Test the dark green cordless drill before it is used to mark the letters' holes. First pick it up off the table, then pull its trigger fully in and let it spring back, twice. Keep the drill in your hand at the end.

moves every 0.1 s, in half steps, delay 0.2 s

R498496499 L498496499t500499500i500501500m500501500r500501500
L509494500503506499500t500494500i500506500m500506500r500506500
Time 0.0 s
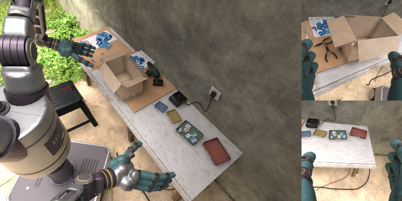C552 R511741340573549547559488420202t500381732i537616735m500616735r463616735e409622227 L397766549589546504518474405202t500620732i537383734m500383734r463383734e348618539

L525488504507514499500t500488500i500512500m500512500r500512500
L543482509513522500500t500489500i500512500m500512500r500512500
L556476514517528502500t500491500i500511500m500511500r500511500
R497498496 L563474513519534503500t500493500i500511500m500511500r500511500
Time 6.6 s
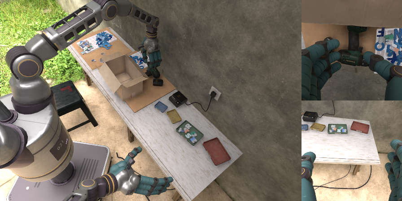C552 R511759340573549547559488420202t500381732i537616735m500616735r463616735e409640227 L510786562497599486442510581064t500548732i537455735m500455735r463455735e445640506

hold
hold
L494510495498500504500
L489524490496502507500
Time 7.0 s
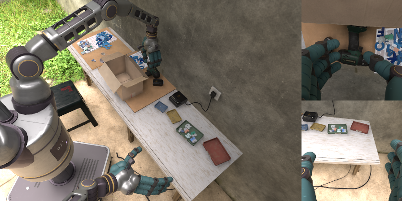C552 R511759340573549547559488420202t500381732i537616735m500616735r463616735e409639227 L510785562497599486442510581064t500548732i537455735m500455735r463455735e445640506

L485540485494502508500
L483546484493502510500
L480554483492500511500
L482560482493500510500
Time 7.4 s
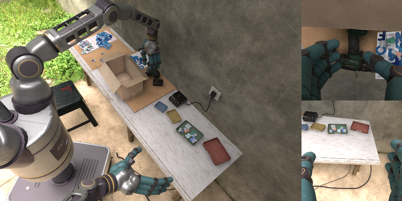C552 R511759340573549547559488420202t500381732i537616735m500616735r463616735e409639227 L507793560491598482443510581064t500548732i537455735m500455735r463455735e447650507

L487562486496500507500
L490554493498502504500
L495544497
L495536497
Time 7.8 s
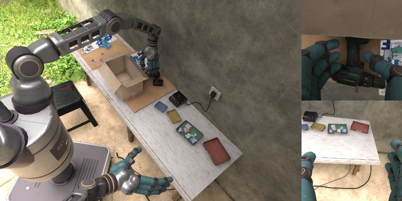C552 R511759340573549547559488420202t500381732i537616735m500616735r463616735e409639227 L505804557486596478442510581064t500548732i537455735m500455735r463455735e448662508

L497526496
L499516497
L498506499
hold
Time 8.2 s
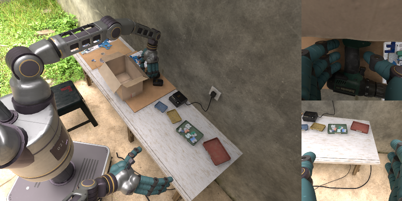C552 R511759340573549547559488420202t500381732i537616735m500616735r463616735e409639227 L504811557485596478443510581064t500548732i537455735m500455735r463455735e448671508

hold
hold
hold
hold
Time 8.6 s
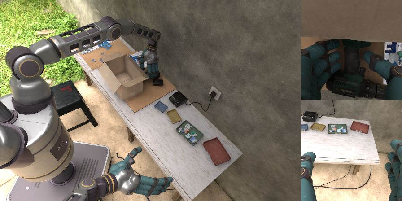C552 R511759340573549547559488420202t500381732i537616735m500616735r463616735e409639227 L504812557486596478443510581064t500548732i537455735m500455735r463455735e448672508

L499494497
hold
L501494498
hold
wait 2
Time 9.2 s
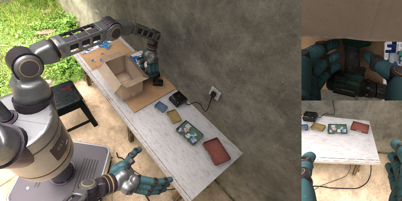C552 R511759340573549547559488420202t500381732i537616735m500616735r463616735e409639227 L505812557485596478443510581064t500548732i537455735m500455735r463455735e448672508

Lt500495500i500505500m500505500r500505500
hold
Lt500495500i500505500m500505500r500505500
Lt500495500i500505500m500505500r500505500
Lt500495500i500505500m500505500r500506500
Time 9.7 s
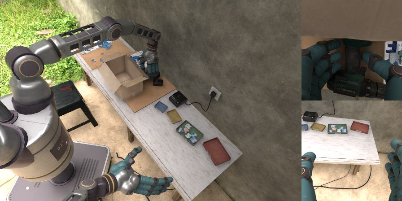C552 R511759340573549547559488420202t500381732i537616735m500616735r463616735e409639227 L505812557486596478443510582056t500544732i537459734m500459734r463458735e448672507

Lt500495500i500505500m500505500
Lt500495500i500505500m500505500r500506499
Lt500496500i500505500m500505500r500507499
Lt500496500i500505500m500505500
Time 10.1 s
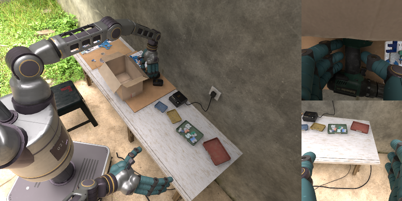C552 R511759340573549547559488420202t500381732i537616735m500616735r463616735e409639227 L505812557486596478443510582043t500537732i537466734m500466734r463462735e448672507

Lt500501500i500499500m500500501r500506500
Lt500501500i500499500m500499500r500505500
Lr500506500
Lr500507500
hold
Lr500508499
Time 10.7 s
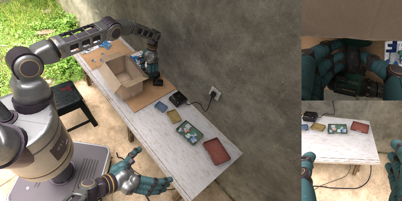C552 R511759340573549547559488420202t500381732i537616735m500616735r463616735e409639227 L505812557486597478443510582042t500537732i537467735m500467735r463466735e448672508

Lr500508499
Lr500508499
Lr500508499
Lr500509499
Lt500493498i500504499m500504499r500506498
Lt500481494i500510497m500510497r500512495
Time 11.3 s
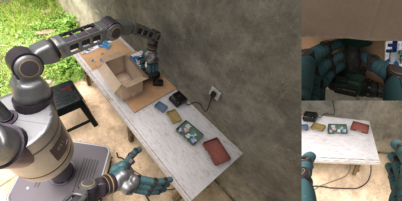C552 R511759340573549547559488420202t500381732i537616735m500616735r463616735e409639227 L505812556486597478444510582043t500538732i537467735m500467735r463471736e448672507

Lt500470489i500516495m500516495r500518493
Lt500468487i500517495m500516495r500520493
Li500517495m500516495r500521493
hold
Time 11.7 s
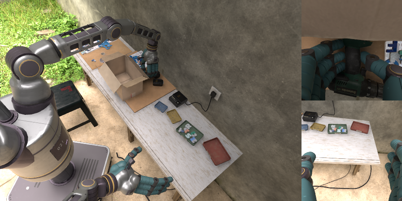C552 R511759340573549547559488420202t500381732i537616735m500616735r463616735e409639227 L505812557486596478444511582036t500535731i537469734m500470734r463472735e448672508

hold
L496490500
L497484501
L497472501
L499460502
L504448502
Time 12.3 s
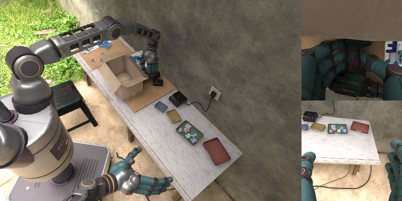C552 R511759340573549547559488420202t500381732i537616735m500616735r463616735e409639227 L505812557486596478443510582036t500535731i537469734m500470734r463472735e448671508

L507434504
L507436504
L504446505
L502464501
